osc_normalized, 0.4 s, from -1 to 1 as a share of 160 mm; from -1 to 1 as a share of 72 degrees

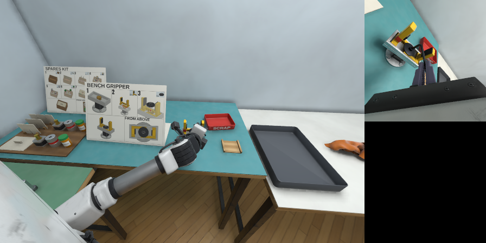R 691 193 976, 91 10 -39, 40 -26 88, 5. Base. Camera 246 41 1388, 70 38 -61, 48 -88 0

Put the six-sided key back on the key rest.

[-0.003, 0.000, 0.023, 0.000, 0.000, 0.000, 1.00, 0.000, 0.000, 0.000]
